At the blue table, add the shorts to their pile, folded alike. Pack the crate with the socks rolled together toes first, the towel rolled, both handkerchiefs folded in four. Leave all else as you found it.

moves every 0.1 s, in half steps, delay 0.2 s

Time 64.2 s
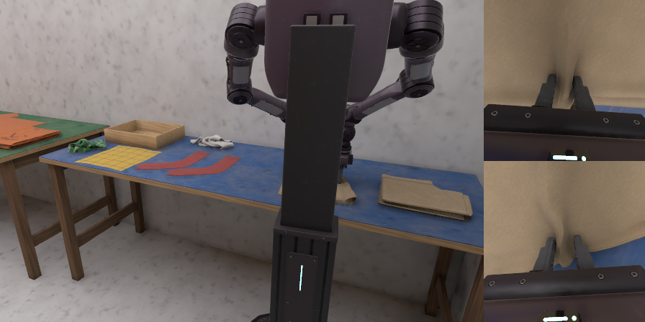C521 R604642574500600500527500596027e644531527 L559642587501600500473500404026e498542556

R501506496500500500490 L498506496500500503491
hold
L500506497500500500500
hold
R501504496498500499491 L497506497500500500491
hold
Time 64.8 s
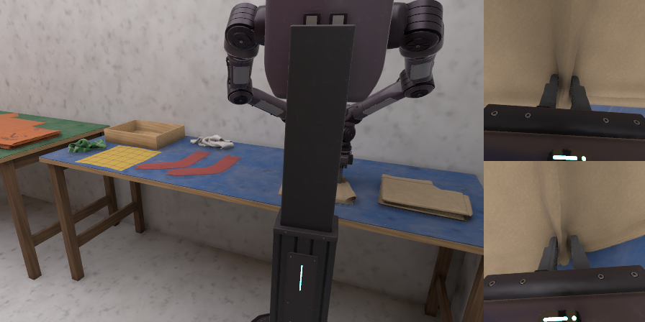C521 R604642574499600500527500596018e644531527 L559642587500600500473500404018e498542556

R503506497
hold
R501506498500500500494 L498506499500498500495
R501506498500500500494 L498506499500498500495
hold
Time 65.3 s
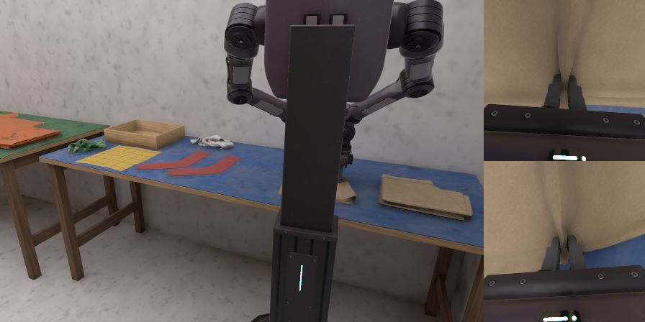C521 R604641574499600500526500596009e644531527 L559642587500600500474500404007e498542556

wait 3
L498504499
hold
R503506497
hold
hold
R503494497503500497500 L498492499503500500500
R503478497505500497500 L498476499506500499500
R501458498510500498500 L498458499510500498500
R500444500513500497500e538470495 L498444499514500496500
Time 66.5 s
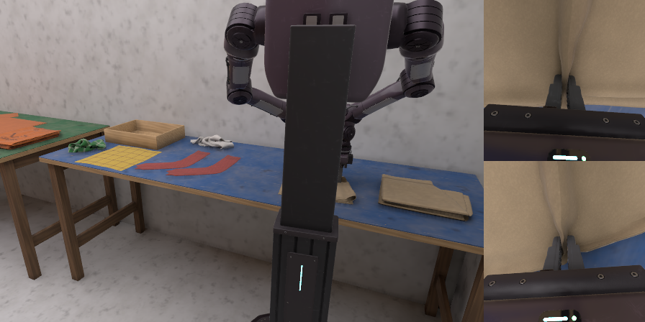C521 R604640574501600501526498596008e646530526 L559640587500600502474502404007e496542556

R500438500514500496500 L500438500514500496500
R502438501514500496500 L500438500513500497500
R502438501514500496500 L500438503514500496500
R502438501514500496500 L502438504514500496500
R500436503514500496500 L500438503513500497500
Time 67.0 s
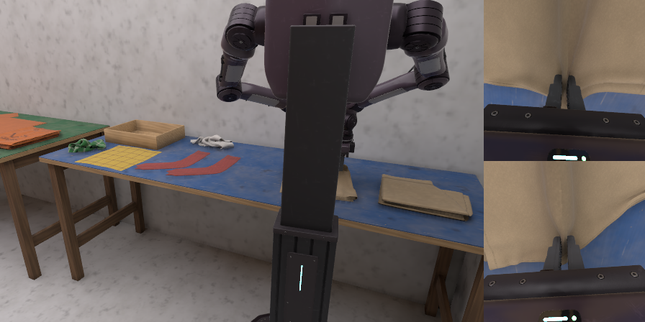C521 R605624575504599514526486595008e656522524 L559624587504599513474514404007e486539557

R502436504514500496500 L500436503514500496500
R503434505517500496500e520468498 L502434504517500496500e484478510
R503430505518500494500 L502430507519500495500e486466520
R504424508518500494500 L502424510519500495500e488454527
R501422511519500495500 L504422511519500495500e492444532
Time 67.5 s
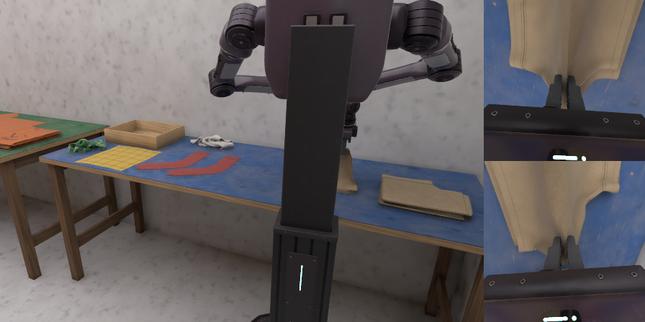C521 R605606576508596528525471592008e662514522 L560606589508596528475529408007e480533559

R503426515519500495500 L504426514519500495500e496440533
R504430517518500494500 L504428517519500495500e499440530
R505436519519500492500 L505436519519500495500e500444526
R505444522521500494500 L505444522519500495500e499452520
R507456526517500496500 L505456525517500496500e501458514
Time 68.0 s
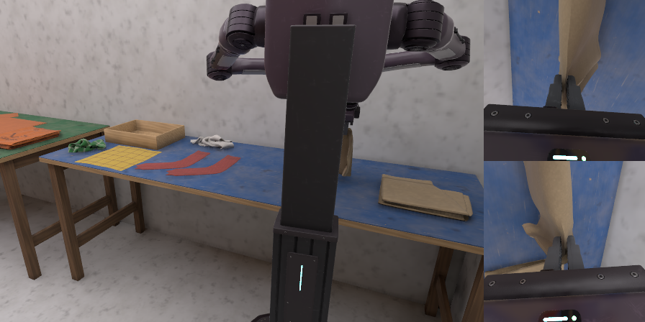C521 R606585580512589545523454586008e665506522 L561585593512588545477547415007e479517567

R509466530517500496500 L509464530515500497500e500458516
R511472540514500496500 L511472540514500496500e501460511
R515474548514500496500 L515474548514500496500e502474507
R515476557514500496500 L515476557513500497500e501486506
R517480564513500497500 L519478565514500496500e502498501
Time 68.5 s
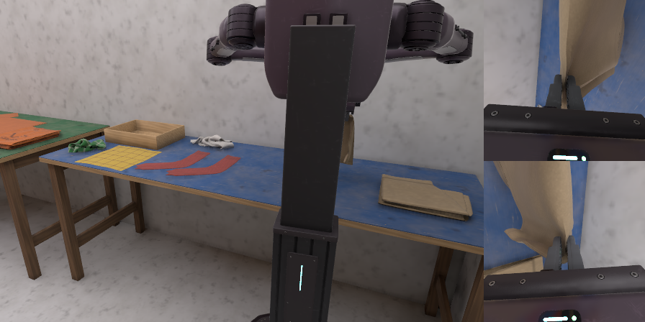C521 R609574590516580557521441578008e666503522 L564574603516580557479560423007e479507571

R520482573513500497500 L520480573514500496500e503504500
R521486575514500496500 L520488573513500497500e507500504
R517492564511500496500 L519492562511500496500e509494505
R514498546507500498500 L514496546508500496500
R506498521506500499500 L505498522
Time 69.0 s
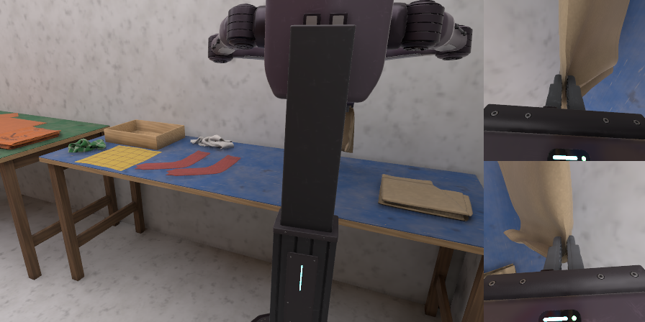C521 R614569609519573566519431570007e664501524 L569569622518573566481568430007e481506572

R500498503
L498498496503500500500
hold
hold
hold
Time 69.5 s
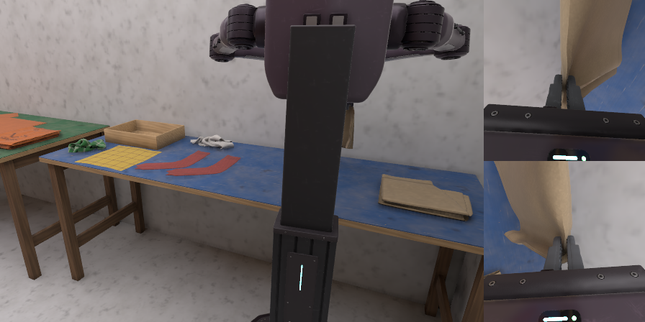C521 R616569614519571568519429568007e664501524 L570569626518571568481571432007e481506572

hold
L500500497
hold
hold
hold
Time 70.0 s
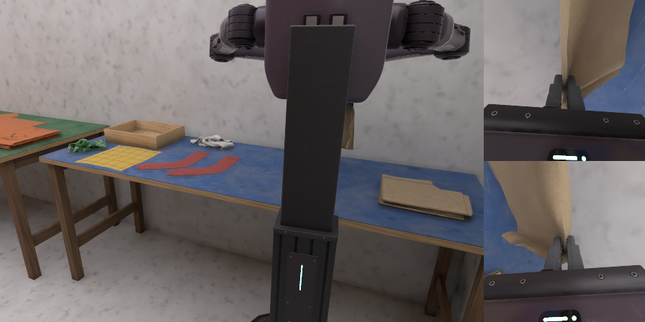C521 R616569614519571568519429568007e664501524 L570569627518571568481571432007e482506572

hold
hold
hold
hold
hold
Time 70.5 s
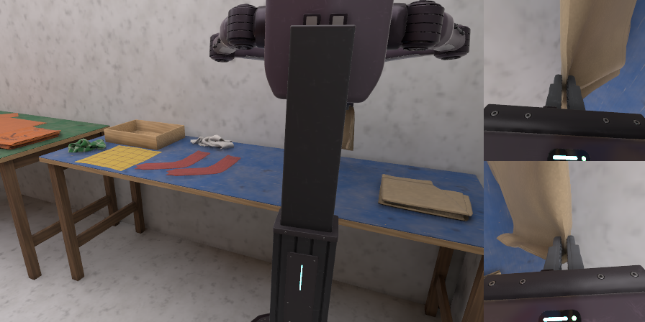C521 R616569614519571568519429568007e664501524 L570569627518571568481571432007e482506572

hold
hold
hold
hold
hold
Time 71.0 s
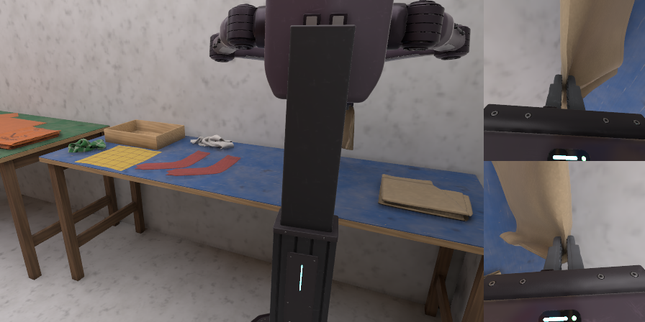C521 R616569614519571568519429568007e664501524 L570569627518571568481571432007e482506572

hold
hold
hold
hold
hold
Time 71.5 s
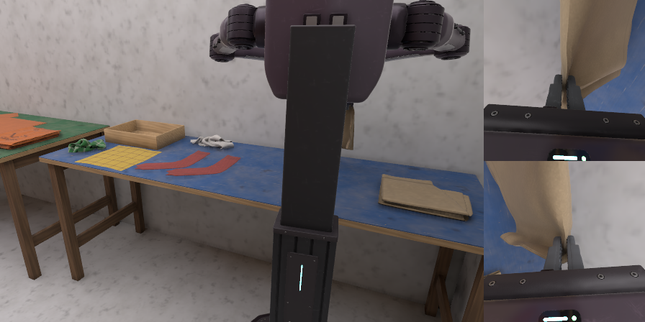C521 R616569614519571568519429568007e664501524 L570569627518571568481571432007e482506572

hold
hold
hold
hold
hold
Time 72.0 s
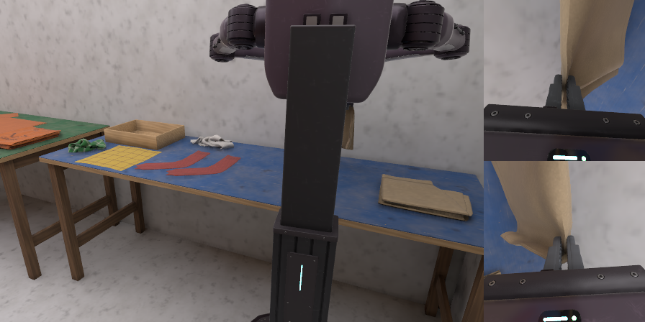C521 R616569614519571568519429568007e664501524 L570569627518571568481571432007e482506572

hold
hold
hold
hold
hold
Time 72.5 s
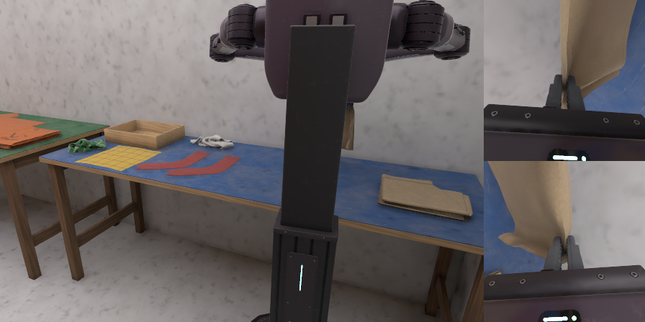C521 R616569614519571568519429568007e664501524 L570569627518571568481571432007e482506572

hold
hold
hold
hold
hold
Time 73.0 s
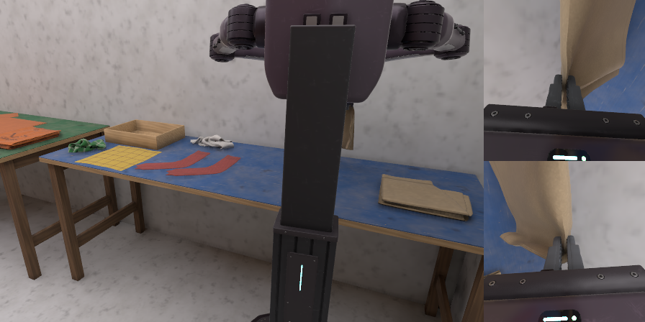C521 R616569614519571568519429568007e664501524 L570569627518571568481571432007e482506572

hold
Re503532490
R498500499e502560481
Re499566479
Re495564478
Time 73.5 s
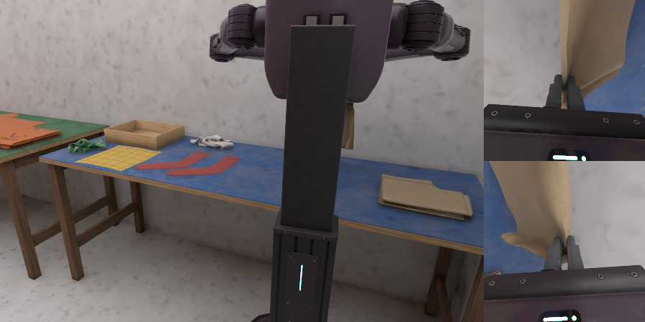C521 R615569614519571568519429568007e665507522 L570569627518571568481571432007e482506572

Re492566475
Re490564474
Re488560474
Re482558475
Re479558475
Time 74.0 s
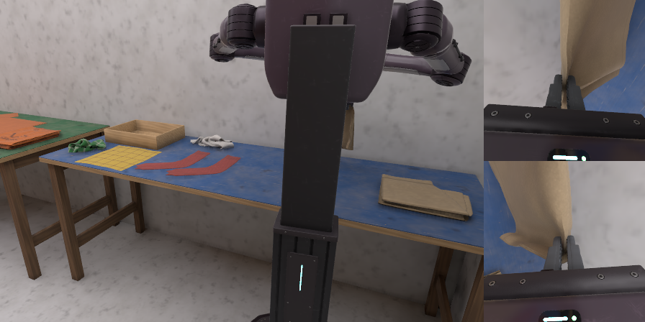C521 R616569614519571568519430568007e662525515 L570569627518571568481571432007e482506572

Re478554474
Re475550474
Re475546474
Re475542477
R500500497
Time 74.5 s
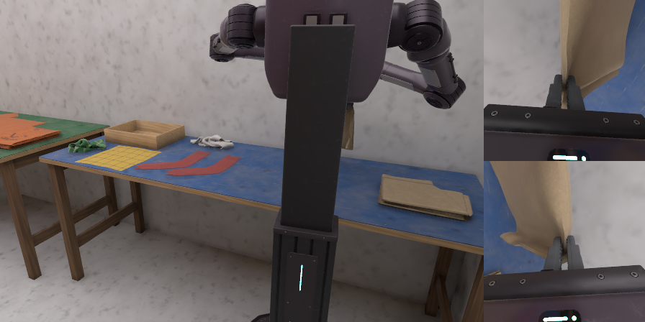C521 R616569614519571568519430568007e655540508 L570569627518571568481571432007e482506572

hold
hold
R500500497
hold
hold
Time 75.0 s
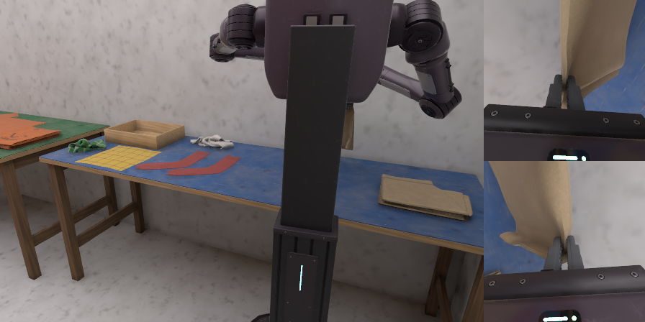C521 R616569614519571568519429568007e654543506 L570569627518571568481571432007e482506572

hold
hold
B500500498
B500497490
B501493476
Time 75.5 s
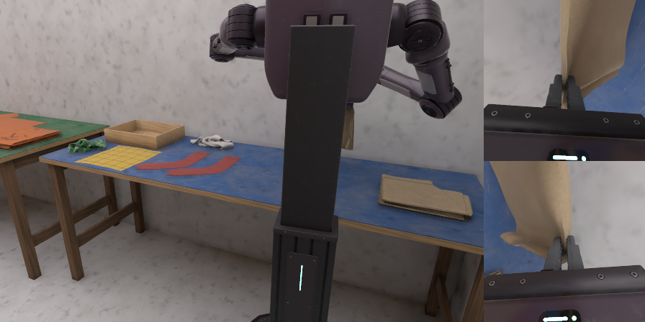C521 R616569614519571568519429568007e654543506 L570569627518571568481571432007e482506572

B502489461
B502486448
B502483439
B502482433
B502481430
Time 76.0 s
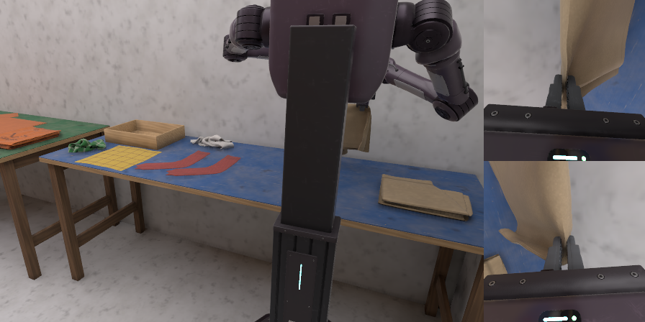C521 R640569603528571565528429565007e665543488 L597569622528571565472571435007e505506581

B502481430
B502482435
B502484442
B502487453
B501491465
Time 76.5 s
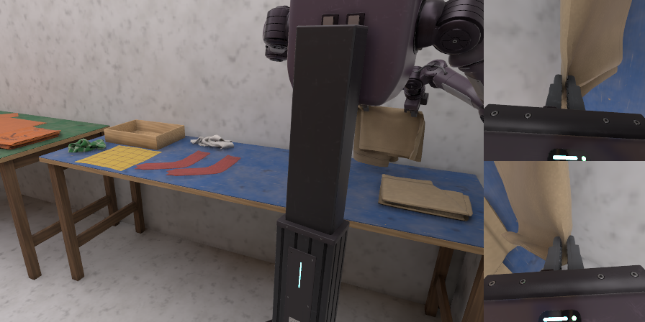C521 R682569574544571556544429556007e676543457 L645569603543571556456571444007e545506587

B500495480
hold
hold
hold
hold
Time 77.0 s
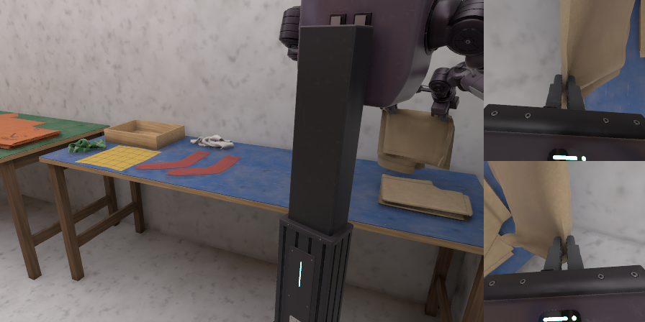C521 R694569561548571552548429551007e677543448 L660569593548571552452571448007e555506587

hold
hold
hold
hold
hold
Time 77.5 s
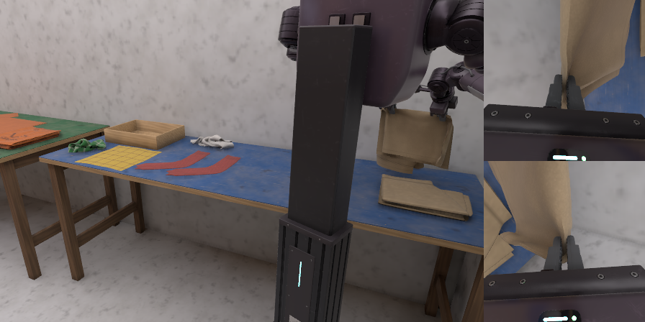C521 R694569561549571552548429551007e677543448 L659569594548571552452571448007e555506587

hold
hold
hold
hold
hold
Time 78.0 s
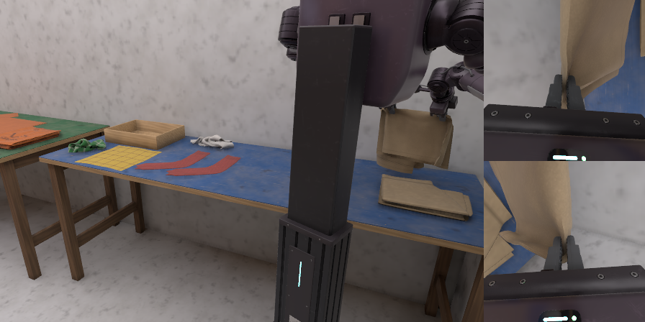C521 R693569562549571551548429551007e677543448 L659569594548571552452571448007e555506587

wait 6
R500500500
R509500508500496500500 L503500497500496500500
R520500517500494500500 L507500495500492500500
R531500523500490500500 L514502493501490498500
R537500528500486500500 L515502494501488498500
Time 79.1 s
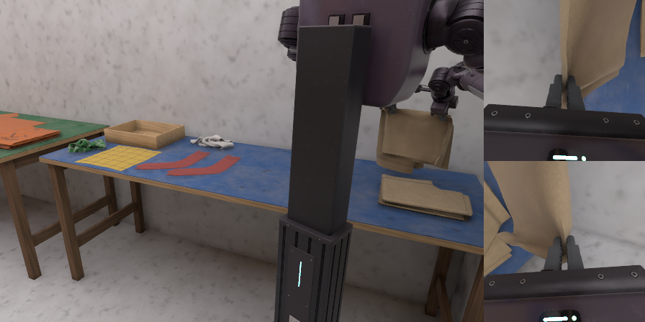C521 R696569564547571552547429553007e678541449 L660569593546571553453570447007e557507586

R538502526501484498500 L515502494500486500500
R532502521503484500500 L514500493500484500500
R529502516500484500500 L512502492502484501500
R524502512500484500500 L509502492503484500500
R518504510500484500500 L508502494501484498500
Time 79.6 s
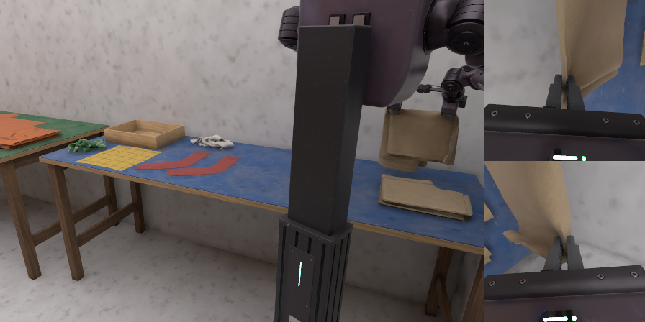C521 R706570571539571559539429559007e681537452 L664570592539571559461571441007e568510582

R515506504500484500500 L507504495500484500500
R510504503501484498500 L505504497500486500500
R507504501501486498500 L501506496501486498500
R503508497500490500500 L497506495501488498500
R498510493500494500500 L495510491
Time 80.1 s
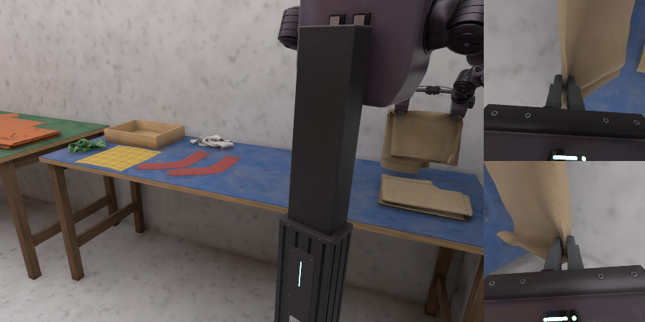C521 R710571572530571564530429564007e683534451 L667571591530571564470571436007e576514577

R491518485 L491518485500498500500
R487522479 L488524477500498500500
R488520477 L488520477
R491516482 L491514482
R495508491 L495508491
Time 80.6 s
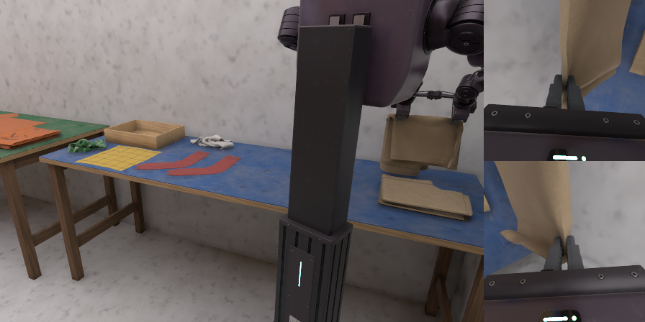C521 R708575569528571565528429565007e683536447 L665576587528571565472571435007e578517575

R497504495500498500500
hold
hold
hold
hold
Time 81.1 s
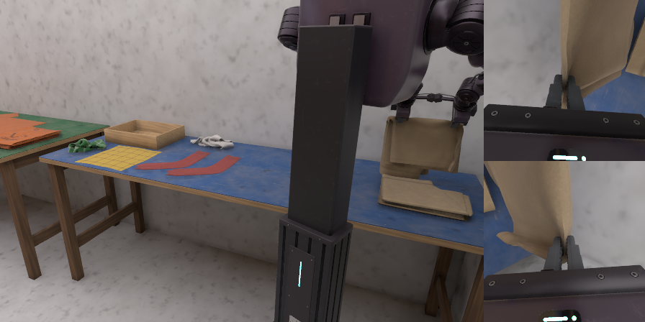C521 R708577567528571565528429565007e683536445 L665577586528571565472571435007e578518574

R497500500
L496498499
hold
hold
hold
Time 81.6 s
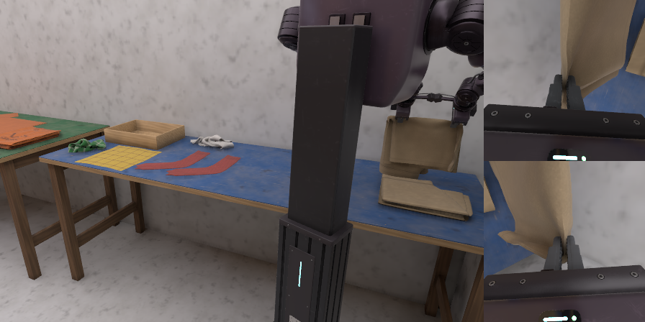C521 R708577568528571565528429565007e683536445 L664576586528571565472571435007e578518574

hold
hold
hold
hold
hold
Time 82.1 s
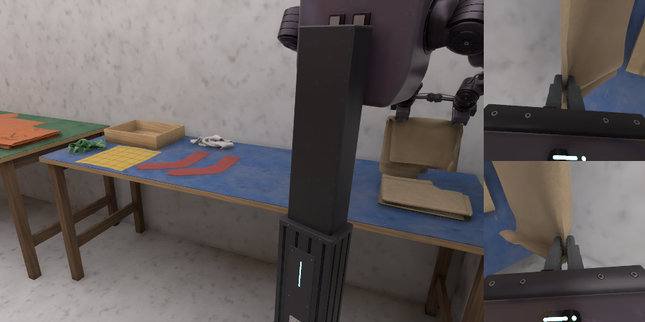C521 R708577568528571565528429565007e683536445 L664576586528571565472571435007e578518574

hold
hold
hold
hold
hold
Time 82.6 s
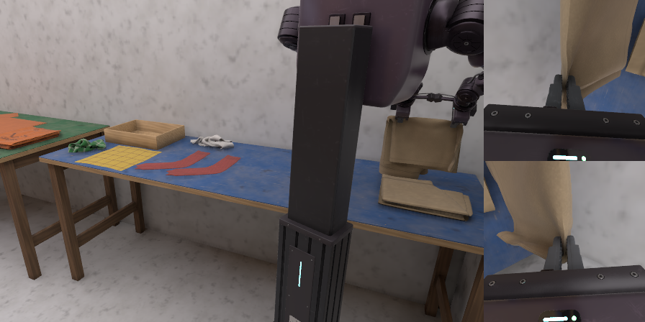C521 R708577568528571565528429565007e683536445 L664576586528571565472571435007e578518574

hold
hold
hold
hold
hold
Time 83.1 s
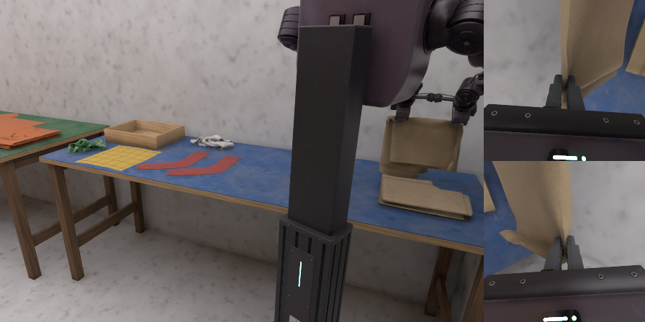C521 R708577568528571565528429565007e683536445 L664576586528571565472571435007e578518574

hold
hold
hold
hold
hold
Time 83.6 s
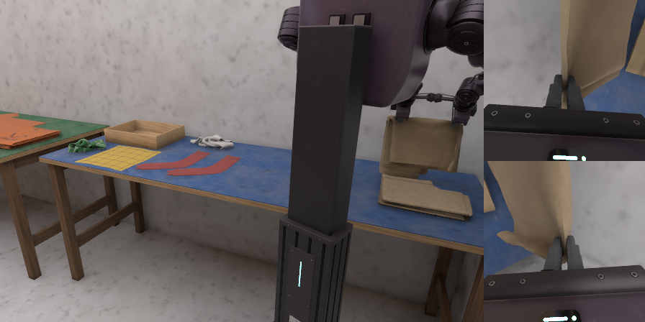C521 R708577568528571565528429565007e683536445 L664576586528571565472571435007e578518574

hold
hold
hold
hold
hold
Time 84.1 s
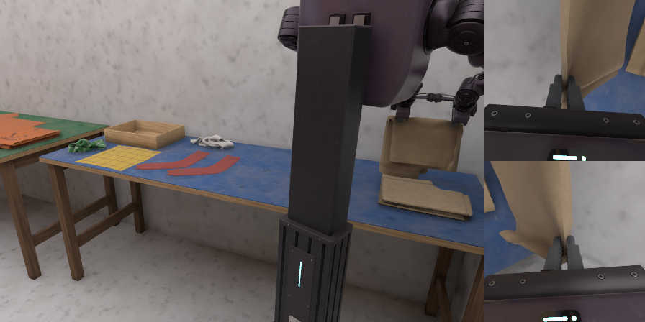C521 R708577568528571565528429565007e683536445 L664576586528571565472571435007e578518574

hold
hold
hold
hold
hold
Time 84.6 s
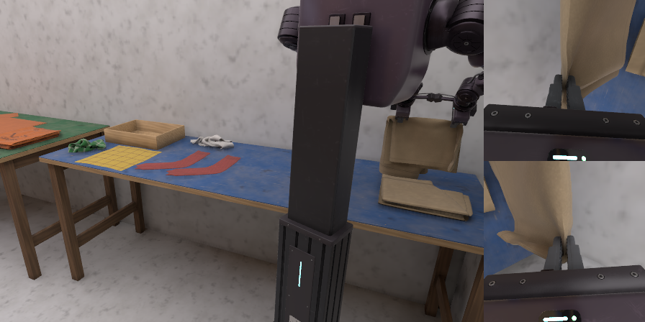C521 R708577568528571565528429565007e683536445 L664576586528571565472571435007e578518574

hold
hold
hold
hold
hold
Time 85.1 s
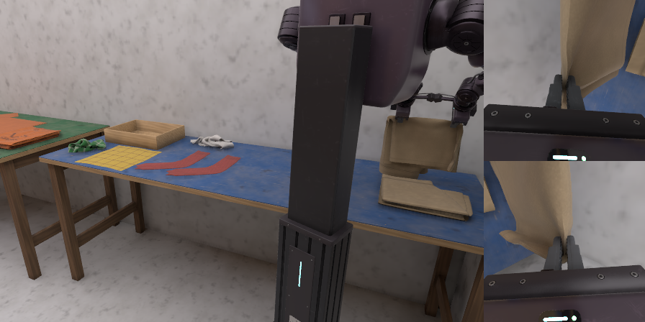C521 R708577568528571565528429565007e683536445 L664576586528571565472571435007e578518574

hold
hold
hold
hold
hold
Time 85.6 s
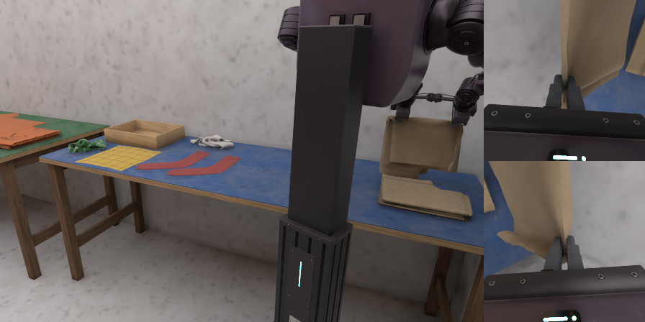C521 R708577568528571565528429565007e683536445 L664576586528571565472571435007e578518574

hold
hold
hold
hold
hold
hold
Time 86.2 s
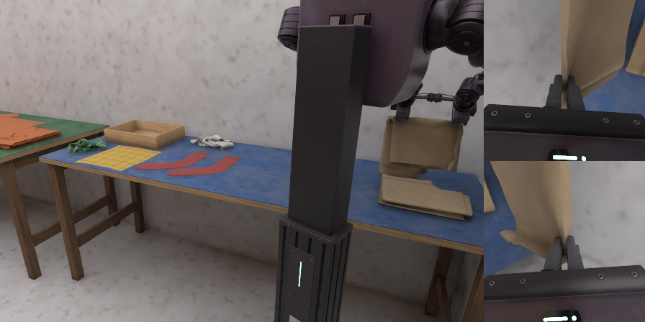C521 R708577568528571565528429565007e683536445 L664576586528571565472571435007e578518574

hold
hold
hold
hold
Re490512502
Re474532507
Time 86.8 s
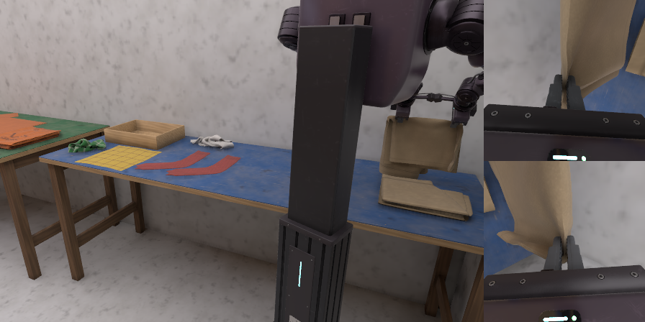C521 R708577568528571565528429565007e683536445 L664576586528571565472571435007e578518574

Re461544509
Re457544511
Re456540513
Re453538516
Re452536517
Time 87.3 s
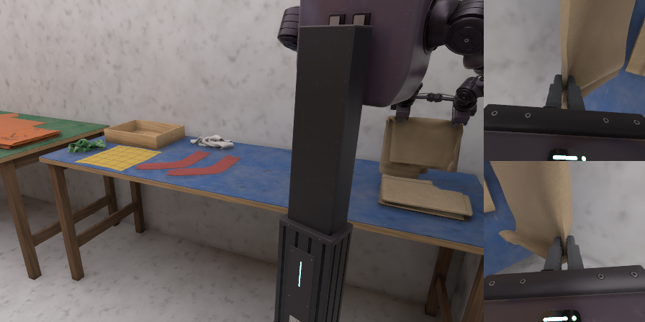C521 R708577568527571565528429565007e673546448 L664576586528571565472571435007e578518574

R498500499501502498500e456530518
Re475516511
hold
hold
hold
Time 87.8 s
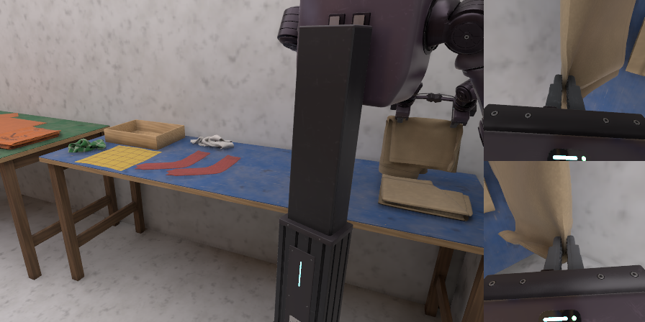C521 R708577568528571565528429565007e664553450 L664576586528571565472571435007e578518574

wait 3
R498508490 L498508490
R497518482 L497518482
R497528472 L497528472
R497534466 L497534466e511512486
R495538462 L495538462e510512488
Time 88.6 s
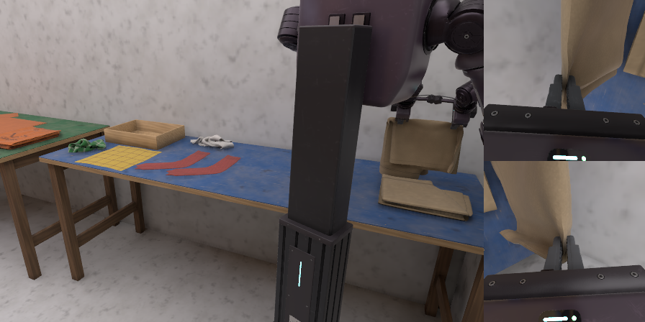C521 R708579565528571565528429565007e664554446 L664579584528571565472571435007e579520573

R493536461 L492538462
R488534461 L486534460
R482532462 L482532459
R481528461 L479528459e494532485
R478526458 L478526458e487544481
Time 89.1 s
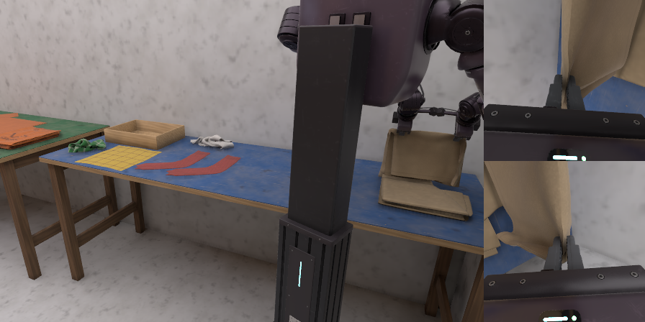C521 R706589555528571565528429565007e662556435 L663589574528571565472571435007e580525569

R479528457 L478526458e482548478
R479530459 L478528461e482544478
R479530462 L478530461e481538479
R478530464 L479530462e480532483
R481524469e484500472 L481524469e486522489
